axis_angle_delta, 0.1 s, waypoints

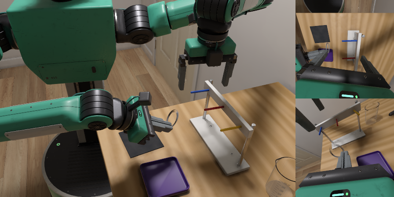R 489 272 915, -17 82 -55, 98 6 -21, 1. L 437 378 1012, 0 0 -100, 0 100 0, 110. Camera 960 145 1403, -77 12 -63, 15 99 0

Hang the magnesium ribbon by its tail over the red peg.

right position: 1.0 2.6 1.6; rotation: 0.98 0.19 0.00 12.9; gripper: 0.4
left position: 0.0 0.0 0.0; rotation: 0.79 -0.62 0.06 0.1
